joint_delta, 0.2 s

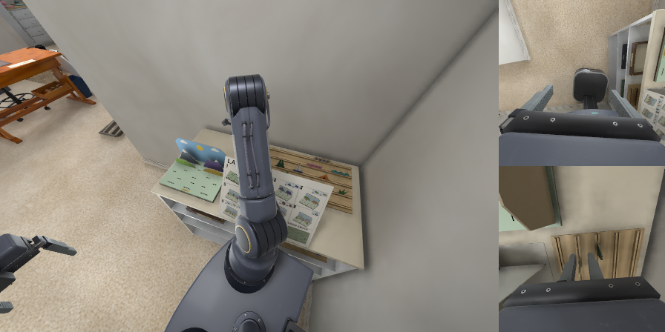R joints 26 30 -30 87 3 51 116, 366 -562 959, 0 0 -100, 21 -98 0, 22. L joints -30 16 -12 96 -16 76 23, 420 150 1153, 0 0 -100, 0 -100 0, 110. Torso joints 582. Base. Head -58 52. Camera 13 -65 1589, 33 -52 -79, -85 -53 0

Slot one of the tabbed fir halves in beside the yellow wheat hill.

R530504503510509480469500
